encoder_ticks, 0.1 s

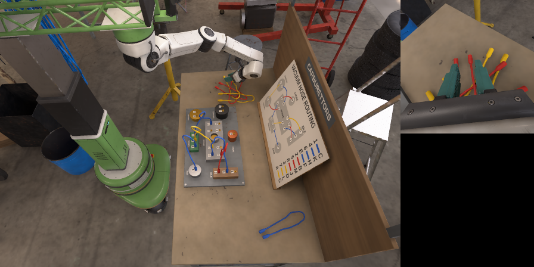R joints -52 73 116 49 -65 -100 35, 706 341 96, -59 47 -65, 64 77 -2, 30. Torso joints 562. Base. Camera 591 -746 1125, -5 55 -84, 100 0 -7
1454,2874,3369,2607,1310,910,2441,30,562,0,0,2048

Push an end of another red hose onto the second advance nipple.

1469,2838,3379,2547,1341,939,2452,30,562,0,0,2048
